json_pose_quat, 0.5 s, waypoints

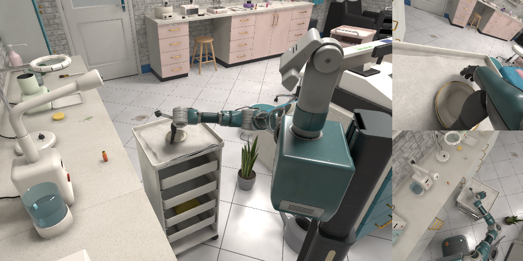R 600 -404 832, 24 0 -97, 21 -98 5, 96, tips 16 -22 117, 21 116 118, 4 117 119, -13 117 116, -28 114 95. Camera 150 605 1610, 26 -78 -57, -95 -30 -1
{"arm": {"position": [0.600, -0.404, 0.832], "rotation": [0.015, 0.987, 0.107, 0.118], "gripper": 0.096, "thumb": [0.016, -0.022, 0.117], "index": [0.021, 0.116, 0.118], "middle": [0.004, 0.117, 0.119], "ring": [-0.013, 0.117, 0.116], "little": [-0.028, 0.114, 0.095]}}

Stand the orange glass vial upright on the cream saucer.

{"arm": {"position": [0.615, -0.388, 0.891], "thumb": [0.015, -0.027, 0.115], "index": [0.021, 0.119, 0.116], "middle": [0.004, 0.120, 0.117], "ring": [-0.013, 0.121, 0.113], "little": [-0.028, 0.117, 0.092]}}
